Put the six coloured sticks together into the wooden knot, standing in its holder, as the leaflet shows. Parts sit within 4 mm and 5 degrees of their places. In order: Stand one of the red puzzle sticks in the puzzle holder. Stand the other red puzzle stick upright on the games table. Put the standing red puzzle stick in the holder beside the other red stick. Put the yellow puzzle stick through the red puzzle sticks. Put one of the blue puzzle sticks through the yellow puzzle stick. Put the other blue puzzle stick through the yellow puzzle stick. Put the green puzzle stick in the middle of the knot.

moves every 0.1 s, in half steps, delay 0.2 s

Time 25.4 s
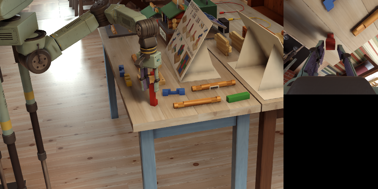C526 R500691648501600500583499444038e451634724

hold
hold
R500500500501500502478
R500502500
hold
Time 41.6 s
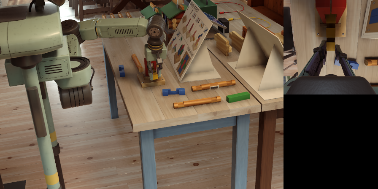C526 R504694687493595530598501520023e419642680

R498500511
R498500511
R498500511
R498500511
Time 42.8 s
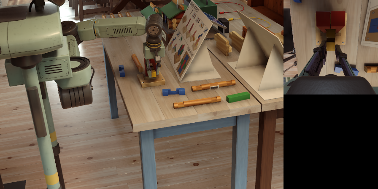C526 R503695694493595530598501520023e417643680

R499502513
R498502511
R499504508
R498504504
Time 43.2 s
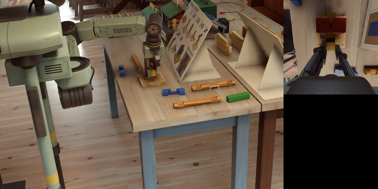C526 R502695696493595530598501520023e416643680

R498504501500500500511
R500502500
hold
hold
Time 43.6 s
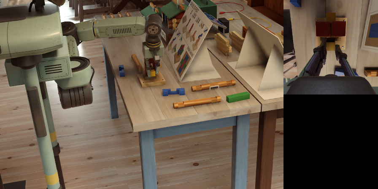C526 R502696697493595530598501520024e416643680

hold
hold
R502476489
R507452475499500498500
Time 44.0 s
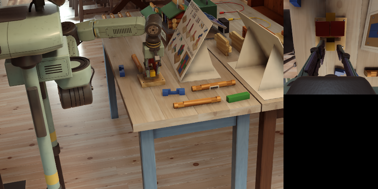C526 R502696697493595530598501520034e416643680

R529446455493506497500
R553460440483512497540
R576484421472520498540
R581512415466526497540
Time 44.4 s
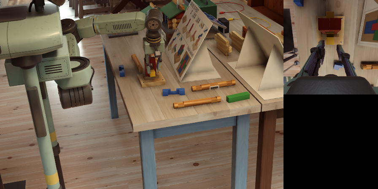C526 R506687691496596527599500517034e421640680

R570550426466524497540
R550574447472518498540
R528576470484512499540
R510558490494504499540
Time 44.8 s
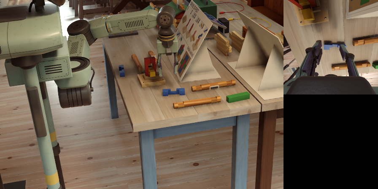C526 R521692675499600505600500501059e434648683

R500532497499502498537
hold
R500500500
hold
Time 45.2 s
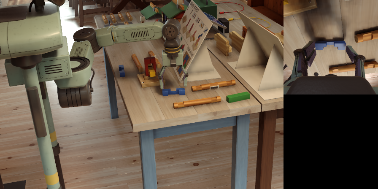C526 R524702673500600500600500497095e435653684

R500502500
R498516501500498500500
R500532503
R501536502
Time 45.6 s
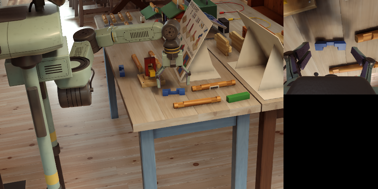C526 R524703673500600501600500497110e434653684

R500532500
R500522500
R500514500500498500478
R500506500
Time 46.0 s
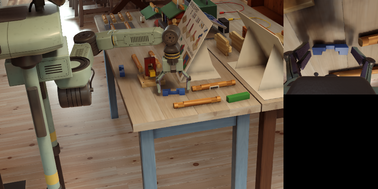C526 R524710673500600500600500498110e434656684

R500504500500500500500
hold
hold
hold
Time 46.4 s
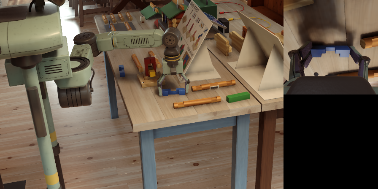C526 R524711673500600500600500498095e434657685

R500502500500500500492
hold
hold
hold
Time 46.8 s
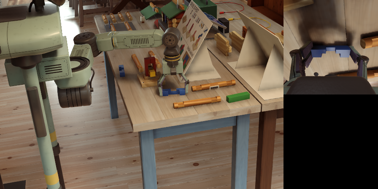C526 R524711673500600501600500498095e434657685

R500474500
R500446500
R500416503500498500500
R497398507
R493378515500494500500e496414481
